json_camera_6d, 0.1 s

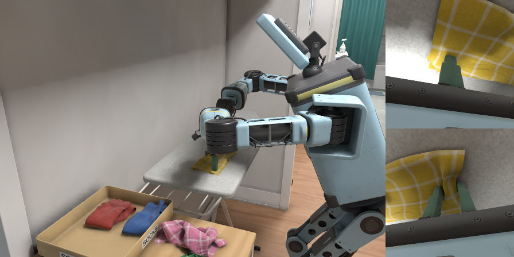R 147 99 1470, 0 96 29, 44 -26 86, 29. L 91 161 1288, 0 94 34, 40 -31 86, 0. Base. Camera 1466, -1 -95 -33
{"right": {"position": [0.147, 0.099, 1.470], "rotation": [-0.898, -0.134, 0.419, 0.440, -0.263, 0.859], "gripper": 0.029}, "left": {"position": [0.091, 0.161, 1.288], "rotation": [-0.916, -0.136, 0.377, 0.401, -0.310, 0.862], "gripper": 0.000}, "base": [0.000, 0.000, 0.000]}

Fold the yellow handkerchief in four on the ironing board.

{"right": {"position": [0.147, 0.103, 1.469], "rotation": [-0.900, -0.126, 0.417, 0.436, -0.263, 0.861], "gripper": 0.029}, "left": {"position": [0.091, 0.165, 1.288], "rotation": [-0.916, -0.134, 0.378, 0.401, -0.308, 0.863], "gripper": 0.000}, "base": [0.000, 0.000, 0.000]}
